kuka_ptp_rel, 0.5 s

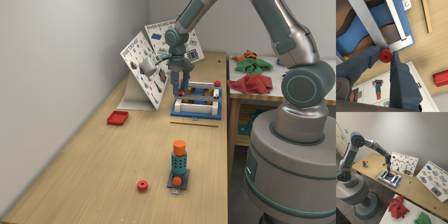R joints 35 33 106 0 41 11, 464 -301 82, -1 1 -100, 72 70 0, 30. Torso joints 165. Base. Camera 355 831 598, 12 -87 -48, -99 -13 0

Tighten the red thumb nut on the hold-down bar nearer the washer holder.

PTP_REL {A1 1.32, A2 1.06, A3 -1.99, A4 0.35, A5 0.74, A6 62.48}
GRIP(0.0)
